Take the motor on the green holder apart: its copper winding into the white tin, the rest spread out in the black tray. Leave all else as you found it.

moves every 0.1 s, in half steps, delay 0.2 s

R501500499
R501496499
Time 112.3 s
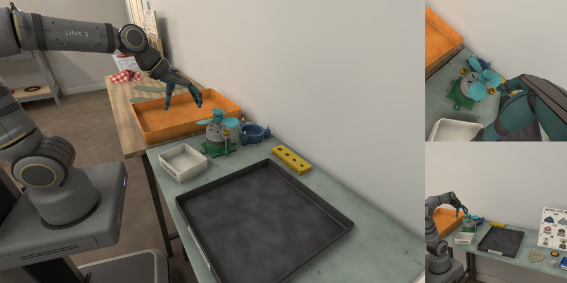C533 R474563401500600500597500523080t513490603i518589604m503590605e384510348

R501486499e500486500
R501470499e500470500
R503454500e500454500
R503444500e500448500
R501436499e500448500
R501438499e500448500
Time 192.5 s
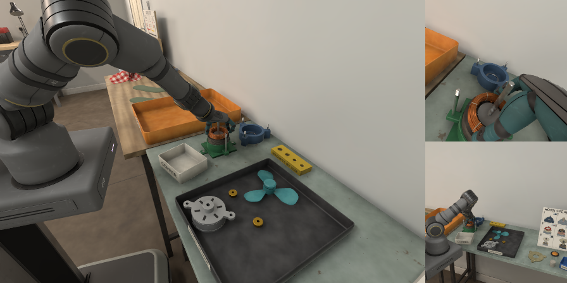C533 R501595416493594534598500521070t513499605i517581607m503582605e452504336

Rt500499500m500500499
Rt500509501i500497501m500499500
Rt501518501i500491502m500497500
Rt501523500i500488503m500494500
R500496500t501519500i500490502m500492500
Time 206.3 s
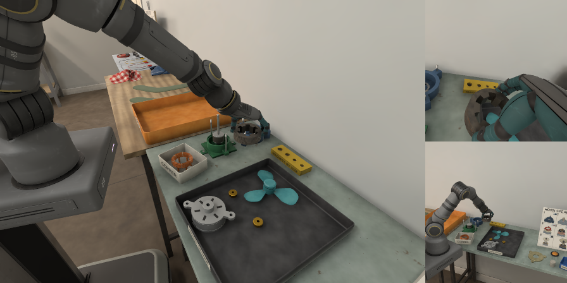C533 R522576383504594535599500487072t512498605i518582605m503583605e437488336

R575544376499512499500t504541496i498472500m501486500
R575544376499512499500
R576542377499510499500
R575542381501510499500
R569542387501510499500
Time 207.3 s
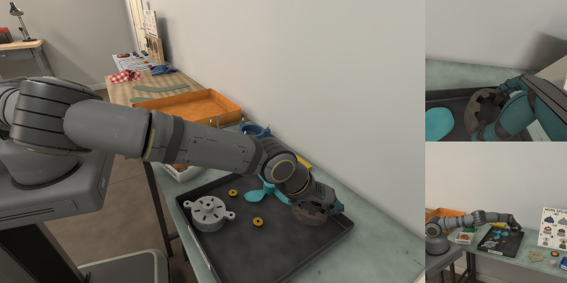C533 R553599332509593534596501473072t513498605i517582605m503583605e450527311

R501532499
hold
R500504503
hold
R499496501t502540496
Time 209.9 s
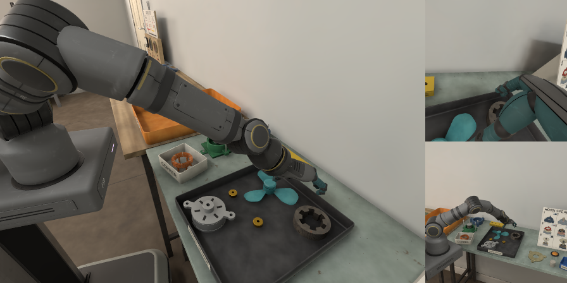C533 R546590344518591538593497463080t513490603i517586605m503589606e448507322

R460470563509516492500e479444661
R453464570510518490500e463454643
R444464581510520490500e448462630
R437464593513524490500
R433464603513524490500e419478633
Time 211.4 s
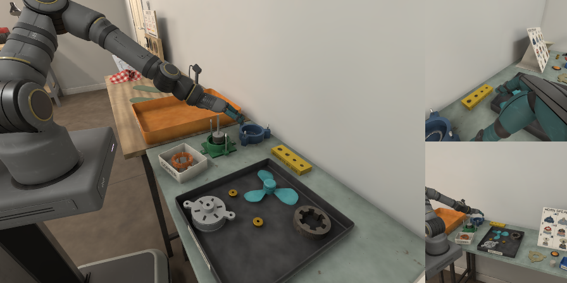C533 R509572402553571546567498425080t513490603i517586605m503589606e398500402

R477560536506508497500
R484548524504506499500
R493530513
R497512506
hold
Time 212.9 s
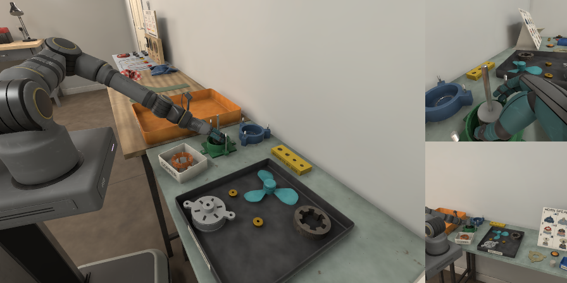C533 R500599415561566544559500419056t513505605i517573605m503574605e389528413

Rt500498500
hold
Rt500502500i500498500m500497500
Rt500504500i500495500m500495500
Rm500495500
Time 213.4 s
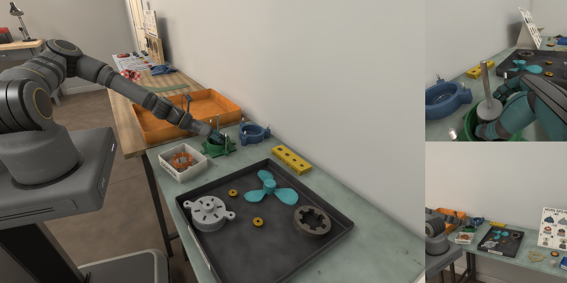C533 R500600415561566544559500419053t513507605i517572605m503573605e389529414

Rt500504500i500495500m500495500
Rt500504500i500495500m500495500
Rt500504500i500495500m500495500
Rt500499500i500495500m500495500
Ri500501500m500495500
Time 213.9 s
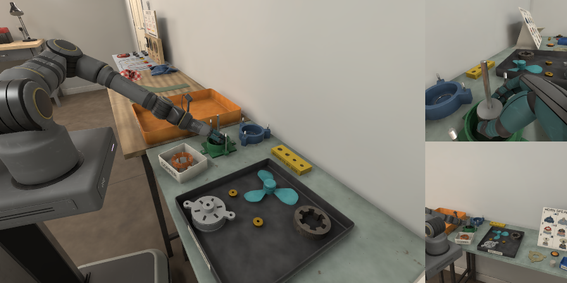C533 R500600415561566544559500419040t513512605i517565605m503566605e389529414

Rt500507499i500496499m500498499
Rt501522496i500489498m500496499
Rt503532491i500481495m500492497
R501500499t503529492
R501496499t503530491i499479495m500489497
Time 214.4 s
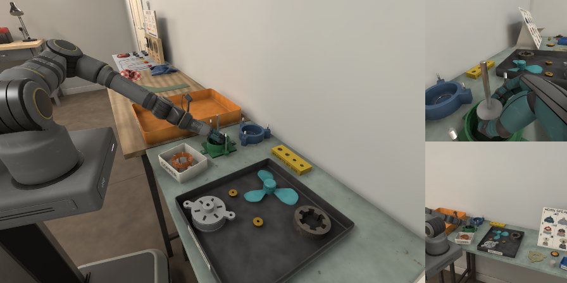C533 R500600415561566544559500419037t513514604i518563605m503563605e389529414

R501478499i499479494m501488497
R501456499t503531490i499478494
R501432499t504533489
R502418496t504534488i499477493m500488496e501418477
R502406484498502504500e514390462
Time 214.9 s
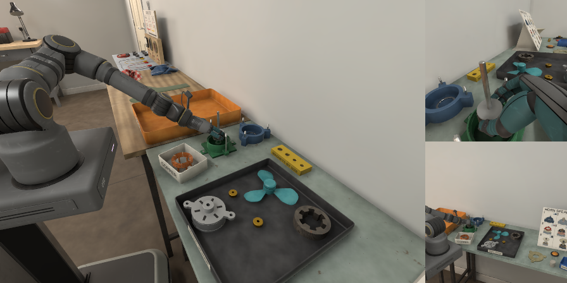C533 R500596415561566544559500419036t512514605i518563605m504563605e389527413

R504404463494502511500e534366440
R512424425485502525500
R515454389475502538500
R520482365471504547500
R522498360468504550500e612416379
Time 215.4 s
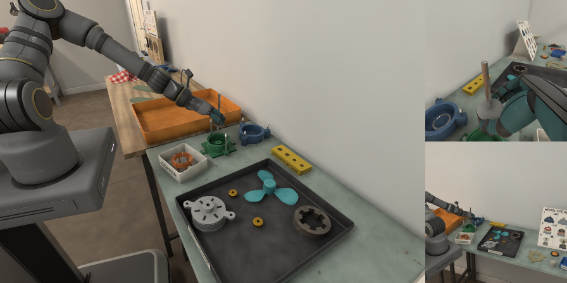C533 R501578407554574539558501418035t512515605i517563605m503563605e394502403

R522508360469504552500e597452399
R520514362469502552500e584480426
R520518359469502552500
R519520358469502552500
R519522358469504552500e583520448
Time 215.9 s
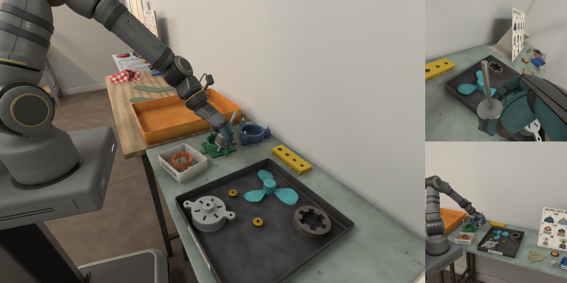C533 R505580376523596517555502416035t513515605i517563605m503563605e417484380

R519522358468504550500e587532452
R522524358468504550500e589542451
R522528358468504550500e590554458
R520534359468504550500e590570464
R519540363469504549500e587582461
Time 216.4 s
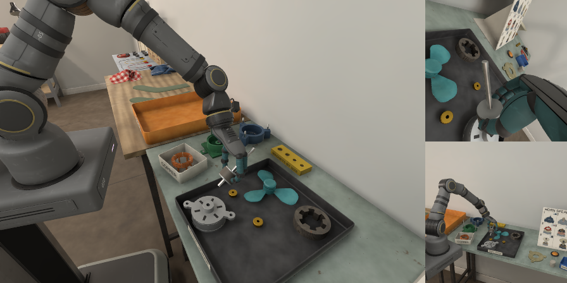C533 R508585345484599493552502414035t513515605i517563605m503563605e435489370

R517544370471502547500e582590455
R515548380474502542500
R512552400478502535500
R510554421481502526500
R507554452488500517500
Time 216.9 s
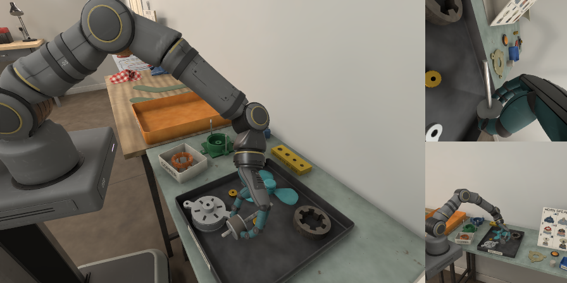C533 R510593318453585475549502413035t514515605i517563605m503563605e454507360

R503552475494500508500
R500542492
R500532497
R501518501
hold
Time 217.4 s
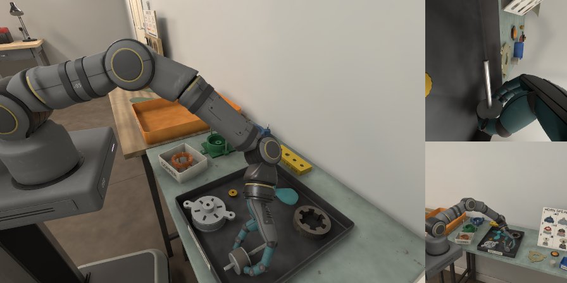C533 R511606307442575469548501412035t514515605i517563605m503563605e461522355

hold
R500500500t501534488
hold
Rt501526493i500482496m501491498
R499502499t501509498i500494499m500497499
Rt501499500i500501500m500501500
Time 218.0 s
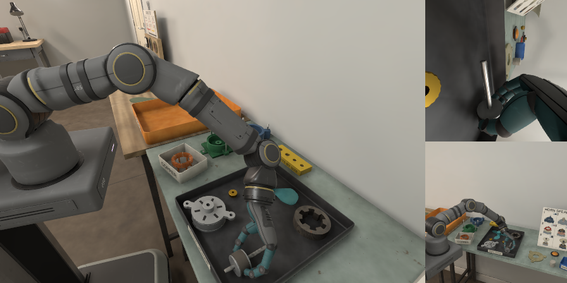C533 R511607307442575469548500412035t513515605i517563605m503563605e461524355

Rt501499500i500501500
R500500500t501499500i500502500m500502500
R500498500t501499500i500502500m500502500
R500492500t500494500i500506500m500506500
R500468500t500490500i500510500m500510500
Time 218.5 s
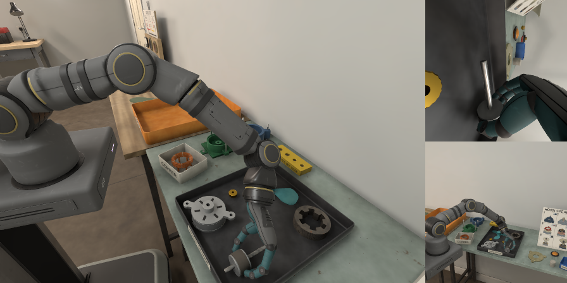C533 R511607307442575469548500412040t513512605i517565605m503564605e461524355

R500442500t499492500i500507500m501507500
R496414501500500497500t499497500e479436509
R489396503503500494500e466416511
R473390506507500485500e447392512
R457394508513500476500t500501500e426376504
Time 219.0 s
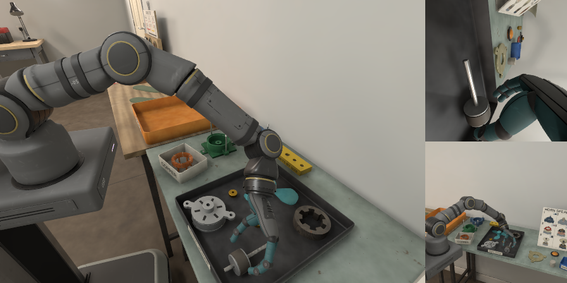C533 R511599307442576469548500412057t513503605i517574605m503573605e460518355

R445410511518500469500e411376499
R440424513521500467500e404390495
R445440514519502468500
R452450513515502472500
R469468508510502482500
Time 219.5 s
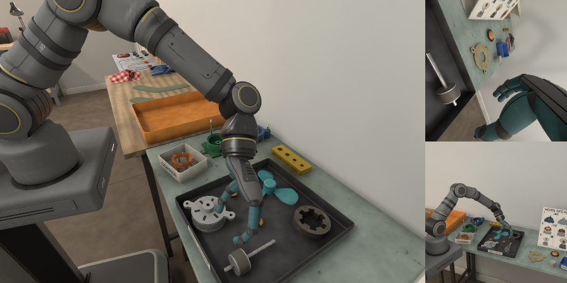C533 R503578309458587476548500413056t513505605i517574605m504573605e444493357

hold
hold
hold
hold
hold
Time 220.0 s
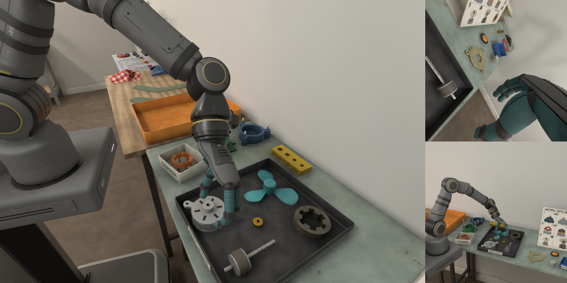C533 R497572311470594484548500412056t513505605i517574605m504573605e432484355

R500500500
hold
hold
R500500500
hold
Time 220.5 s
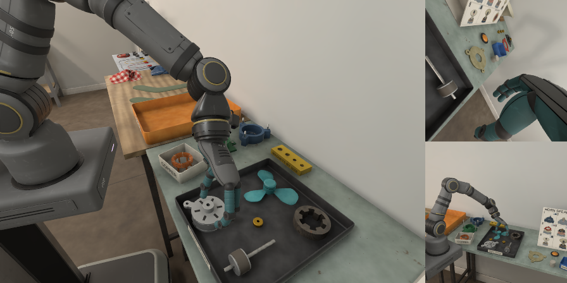C533 R497572311469594484548500412056t513505605i517574605m504573605e432484355

hold
hold
hold
hold
hold
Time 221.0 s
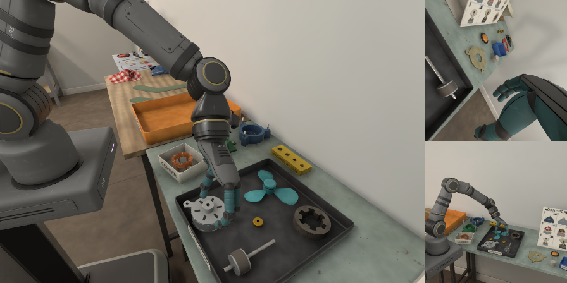C533 R497572311469594484548500412056t513505605i517574605m504573605e432484355

done
